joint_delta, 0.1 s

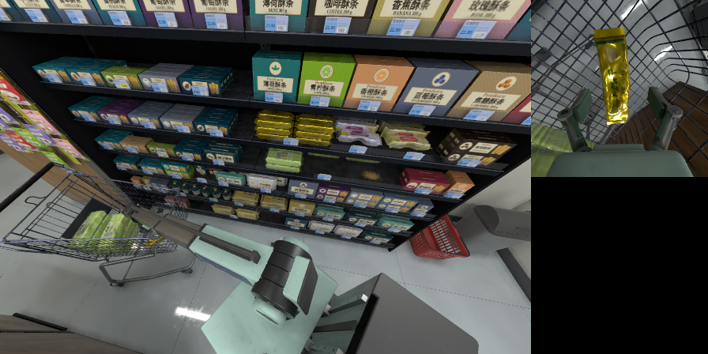R joints -15 68 233 233 -5 -82 -70, 835 195 591, -20 -14 -97, -98 7 19, 88. Torso joints 663. Base. Camera 8 112 1651, 45 -49 -74, -74 -67 0

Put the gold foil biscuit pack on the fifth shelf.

R497479508508500521504500 B500500500
